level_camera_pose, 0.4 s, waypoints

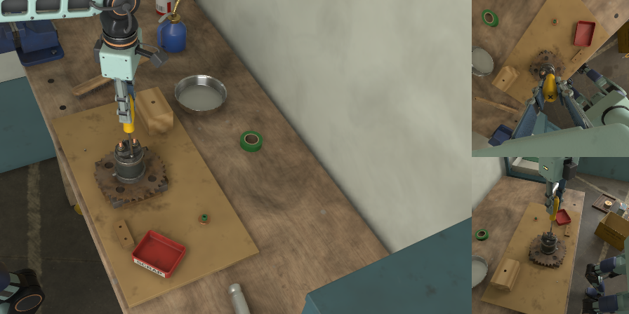R -162 842 842, 0 100 0, -11 0 -99, 26. Camera 1125, 6 76 65, 100 -8 0
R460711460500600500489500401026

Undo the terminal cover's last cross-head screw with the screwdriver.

R459711460500600499568500427000
